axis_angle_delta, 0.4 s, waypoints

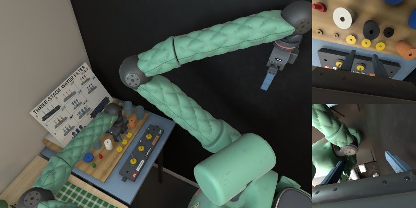R 103 -365 1522, 0 0 -100, 0 -100 0, 110. L 652 -154 978, -14 -1 -99, 6 -100 0, 45. Base. Camera 133 316 2059, 34 -54 -77, -86 -51 -2

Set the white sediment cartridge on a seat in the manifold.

right position: 0.0 0.1 0.1; rotation: -0.82 -0.58 -0.03 0.1
left position: 6.3 6.6 0.4; rotation: 0.08 -1.00 0.00 7.9
base: 0.0 0.0 0.0
